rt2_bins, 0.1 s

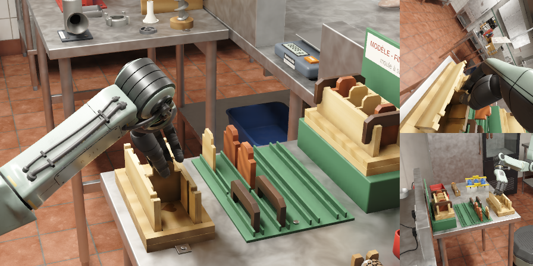R 535 220 102, 33 6 -94, 3 100 7, 2, tips 20 44 149, 28 65 151, 5 66 150, -16 58 145. Base. Camera 237 -780 694, 31 84 -45, 94 -35 0

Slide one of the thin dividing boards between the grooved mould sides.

0 128 128 128 128 128 128 248 128 128 128 128 128 128 128 128 128 128 129 128 128 128 128
